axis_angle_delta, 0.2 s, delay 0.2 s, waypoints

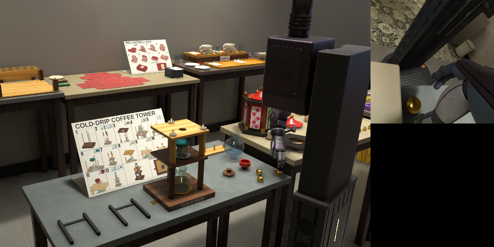R 216 -340 66, 1 0 -100, -58 82 0, 52, tips 13 7 105, 20 72 106, 5 72 105, -9 34 56, -18 33 50. Base. Camera -463 1128 777, 61 -72 -33, -76 -65 3

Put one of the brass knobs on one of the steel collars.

position: 0.0 0.0 -0.5; rotation: -0.80 -0.59 0.09 0.3; gripper: 5.2; thumb: 0.0 0.0 0.0; index: 0.0 0.1 0.0; middle: 0.0 0.0 0.0; ring: 0.0 0.0 -0.1; little: 0.0 0.0 0.0
base: 0.0 0.0 0.0
